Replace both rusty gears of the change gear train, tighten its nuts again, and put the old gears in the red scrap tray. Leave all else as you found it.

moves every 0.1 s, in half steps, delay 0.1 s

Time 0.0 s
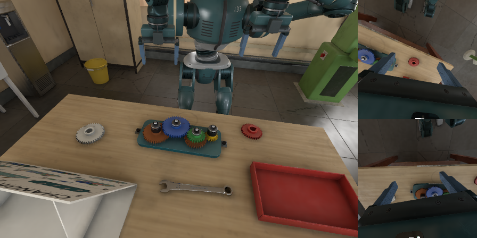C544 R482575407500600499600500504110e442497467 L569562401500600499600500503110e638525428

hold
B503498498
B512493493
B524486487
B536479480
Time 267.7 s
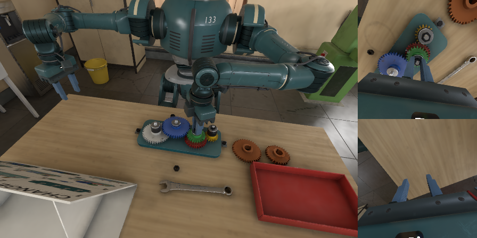C544 R401596381500600500460500408046e381553452 L516607350500600500532500405016e591557359

hold
hold
hold
hold
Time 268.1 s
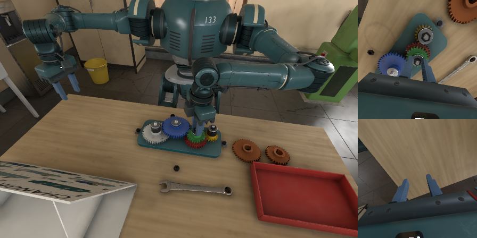C544 R401596381500600500460500408046e381553452 L516607350500600500532500405024e591557359

L500500500500492500500
L500500500500454500500e500496500
L500500500500412500500
L500500500500390500500
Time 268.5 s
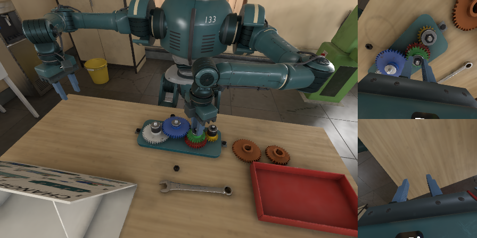C544 R401596381500600500460500408046e381552452 L516607350500600500552500415024e591557359

L500500500500386500500
L500500500500384500500
L500500500500386500500
L500500500500386500500e498494499
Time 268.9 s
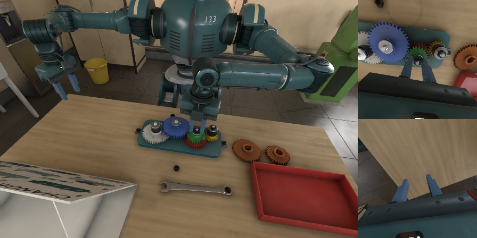C544 R401596381500600500460500408046e381552453 L516607350500600500598500481024e591557359

L500500500498386499500
L500498500498386499500
L500498500500386500500
L500502500500384500500
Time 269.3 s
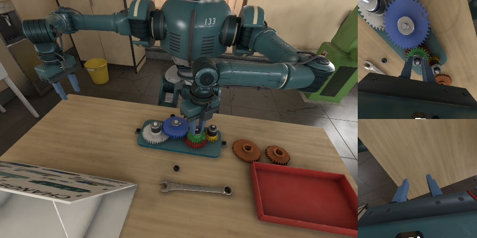C544 R401596381500600500460500408046e381554452 L516607350500600500574500568024e591557359

L500502500500384500500
L500500500500386500500
L500500500500386500500
L500500500500386500500
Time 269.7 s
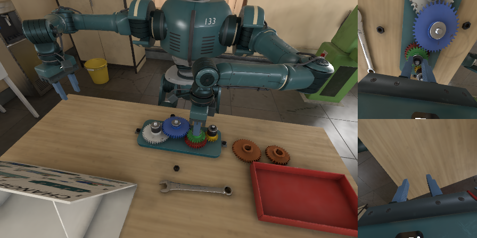C544 R401596381500600500460500408046e381554452 L516607350500600500509500600024e591557359

L500500500498386499500
L500500500498386499500
L499500502500384500500
L500500500500386500500
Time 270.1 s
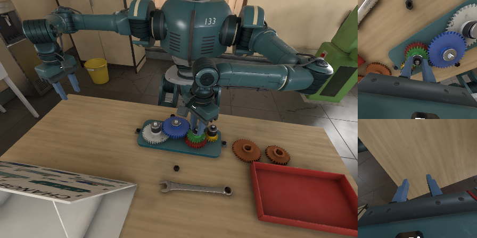C544 R401596381500600500460500408046e381554452 L516607350500600500432500573024e591558359

L500500500500388500500
L500500500498386499500
L500500500498384499500
L500500500500386500500
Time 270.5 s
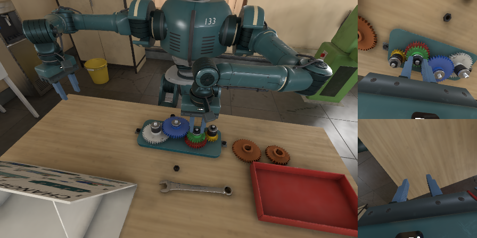C544 R401596381500600500460500408046e381554452 L516607350500600500400500499024e591559359

L500500500500390500500
L502500501501408498500
L500500500500430500500
L500500500500460500500
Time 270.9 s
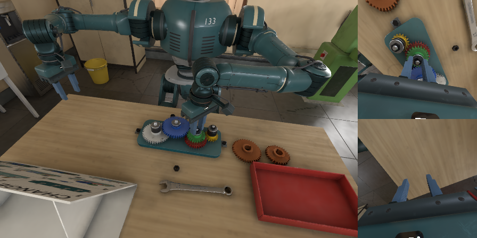C544 R401596381500600500460500408046e381554452 L516607350500600500426500433024e591560359

hold
hold
L500500500500500500485
hold
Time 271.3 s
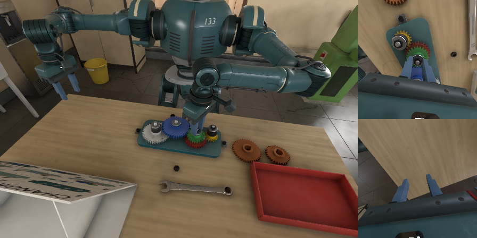C544 R401596381500600500460500408046e381554452 L516607350500600500434500425024e591560359

hold
hold
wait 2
L500500500500548500500
L500500500500594500500
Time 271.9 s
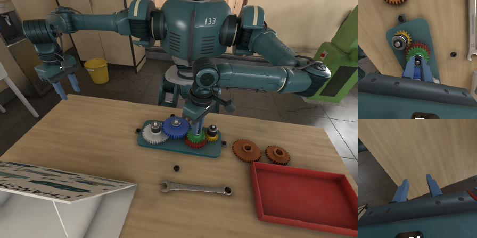C544 R401596381500600500460500408046e381554452 L516607350500600500434500425016e591560359

L500500500502612501500
L500500500502612501500e500490500
L500500500500616500500
L500500500500614500500
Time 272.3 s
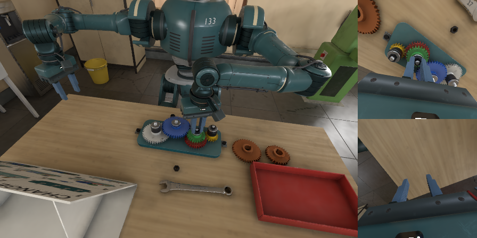C544 R401596381500600500460500408046e381553452 L516607350500600500400500499016e591558359

L500500500500614500500
L500500500502616501500
L500500500502614501500
L500500500502614501500
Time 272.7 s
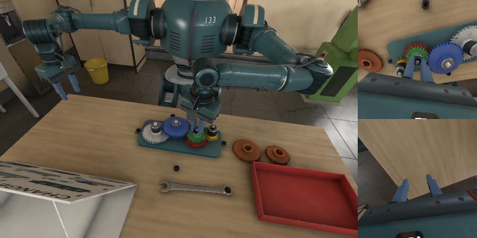C544 R401596381500600500460500408046e381553452 L516607350500600500425500566016e591558359

L500500500502614501500
L500500500502616501500
L500500500502612501500
L500500500502616501500
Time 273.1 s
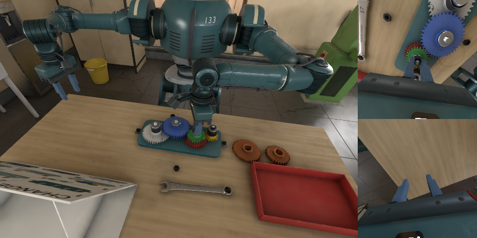C544 R401596381500600500460500408046e381553452 L516607350500600500499500600016e591558359

L500500500502614501500
L500500500502612501500
L500500500502614501500
L500500500502610501500
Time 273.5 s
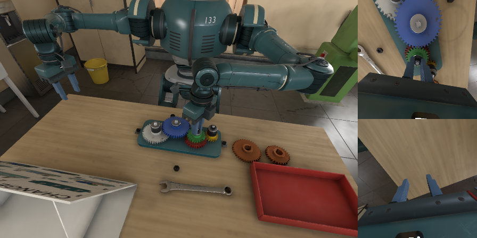C544 R401596381500600500460500408046e381553452 L516607350500600500573500568016e591558359

L500500500500584500500
L500500500500558500500
L500500500500550500500
L500500500500552500500
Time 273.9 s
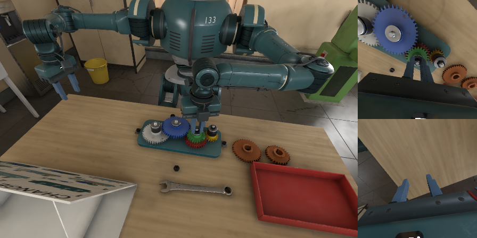C544 R401596381500600500460500408046e381553452 L516607350500600500599500511016e591557359

L500500500500554500500
L500500500500552500500
L500500500500540500500
L500500500500526500500
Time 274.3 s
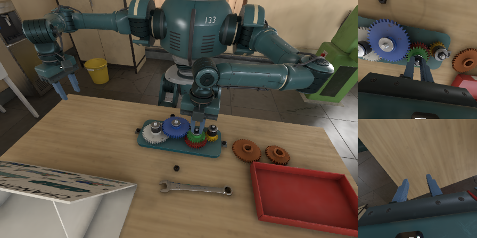C544 R401596381500600500460500408046e381553452 L516607350500600500595500470016e591557359

L500500500500488500500
hold
hold
hold
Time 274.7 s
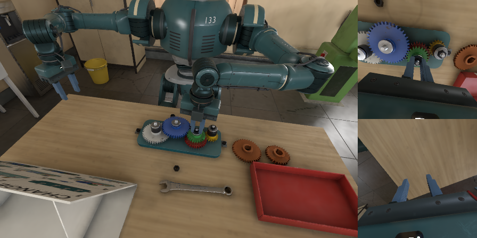C544 R401596381500600500460500408046e381553452 L516607350500600500596500472016e591557359

hold
L500500500500498500514
L500496500
L500478500500494500500
L498458503500484500515
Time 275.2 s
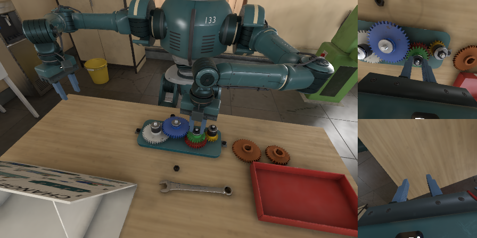C544 R401596381500600500460500408046e381553452 L516606350500600500596500473030e591556359

L486454520500452500500
L475464539500420500500
L467486550501400498500
L466506552501394498500
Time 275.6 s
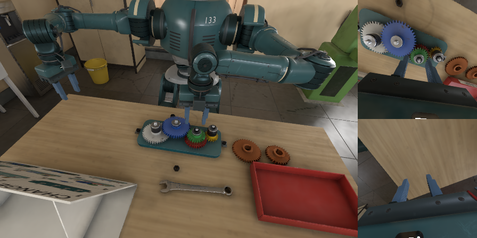C544 R401596381500600500460500408046e381553452 L513598356500600500599500515044e587553358

L466514552500392500500
L467516550500388500500
L468514549500388500500
L468514549500388500500
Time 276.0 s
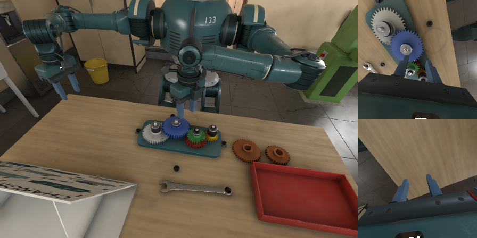C544 R401596381500600500460500408046e381553452 L506601366500600500559500581044e579554357

L468512549500388500500
L468514549500388500500
L468518549498390499500
L468526549498390499500e458506500
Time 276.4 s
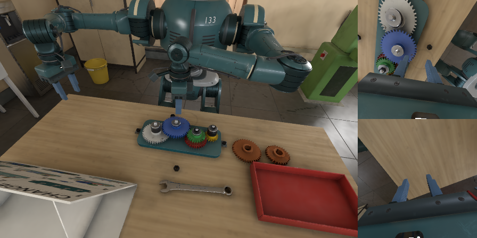C544 R401596381500600500460500408046e381553452 L499604377500600500482500598044e570556357

L476540537500396500500
L487552522500406500500
L495546511500432500500
L498532503499460502500
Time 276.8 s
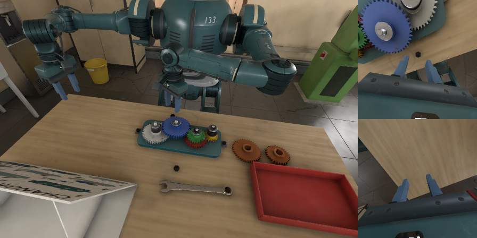C544 R401596381500600500460500408046e381553452 L495613384501600500422500562044e565560357

L500516500499482502500
L501506498500492500500
hold
hold
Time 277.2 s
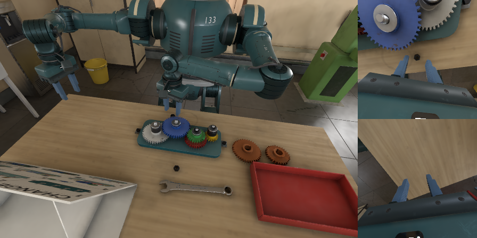C544 R401596381500600500460500408046e381553452 L495616384500600500414500552044e566562358

hold
L500484500500502500500
L500468500
L500468500500500500500
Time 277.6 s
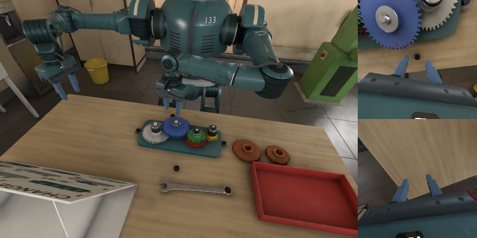C544 R401596381500600500460500408046e381553452 L495614384500600500415500552044e566561358

L502484501500498500486
L502512501
L502538501
L502552501
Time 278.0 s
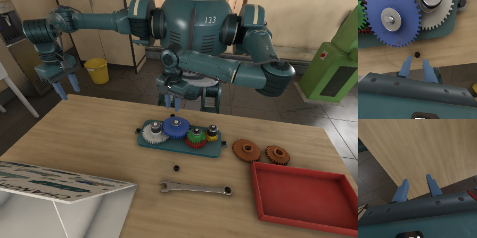C544 R401596381500600500460500408046e381553452 L495613384500600500414500551030e566559357

L501550498
L500538500
L500524500
L500512500
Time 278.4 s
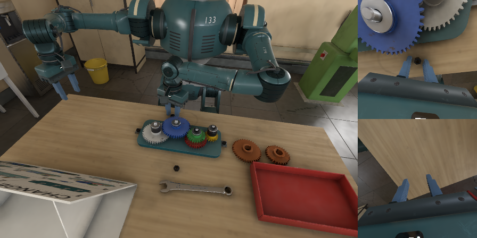C544 R401596381500600500460500408046e381553452 L495622384500600500414500551030e566565358

hold
hold
L500500500500500500480
hold
hold
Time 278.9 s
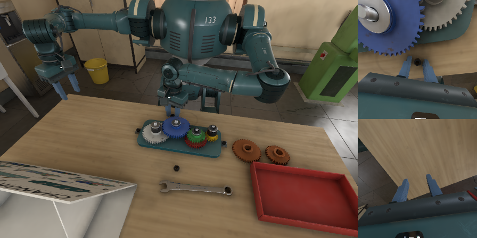C544 R401596381500600500460500408046e381553452 L495623384500600500414500551026e566565358

hold
L500498500
L500484500500500500493
L500470500
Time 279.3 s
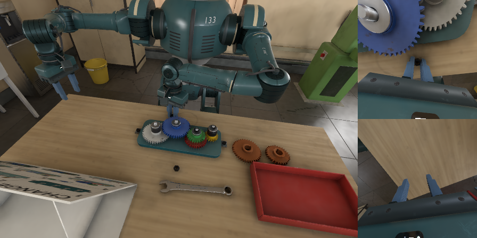C544 R401596381500600500460500408046e381553452 L495623384500600500414500551016e566565358

L500462500
L500464500
L500478500
hold
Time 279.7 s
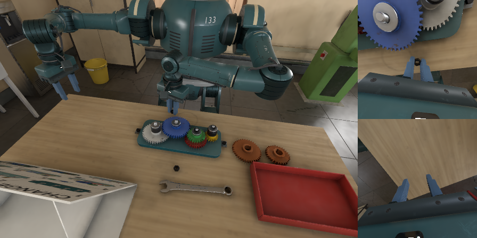C544 R401596381500600500460500408046e381553452 L495615384500600500414500551016e566561358

hold
hold
L500482497500484500500
L500462493500464500500
L504448476500440500500
